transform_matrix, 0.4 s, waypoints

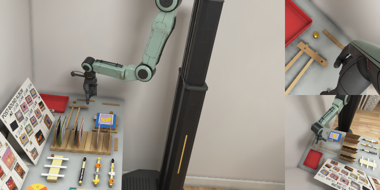R 456 -177 85, -9 35 -93, -3 -94 -35, 41, tips 20 11 148, 22 88 132, 8 53 89, -13 48 80. Base. Camera 326 1595 1071, -10 -88 -46, -99 5 12
matrix: 0.995 -0.028 -0.093 0.456 0.007 -0.937 0.350 -0.177 -0.097 -0.349 -0.932 0.085; gripper: 0.041; thumb: 0.020 0.011 0.148; index: 0.022 0.088 0.132; middle: 0.008 0.053 0.089; ring: -0.013 0.048 0.080
base: 0.000 0.000 0.000

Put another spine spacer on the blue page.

matrix: 0.999 -0.036 -0.030 0.490 -0.031 -0.991 0.132 -0.200 -0.034 -0.131 -0.991 0.060; gripper: 0.020; thumb: 0.022 0.028 0.129; index: 0.023 0.078 0.130; ring: -0.013 0.048 0.079
